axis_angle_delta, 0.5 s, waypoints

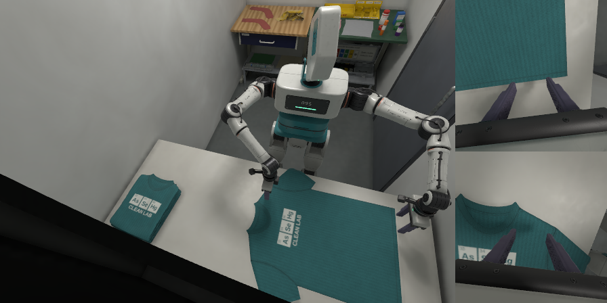R 506 -94 88, 0 0 -100, -100 -1 0, 70. L 494 523 89, 0 0 -100, -100 -1 0, 70. Base. Camera 1039 -7 1218, -52 -28 -81, -33 94 -11

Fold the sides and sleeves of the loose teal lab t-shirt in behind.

right position: -0.2 0.0 -7.3; rotation: -0.52 -0.48 0.71 0.7
left position: -0.3 -0.5 -6.7; rotation: 0.43 0.53 0.73 0.7
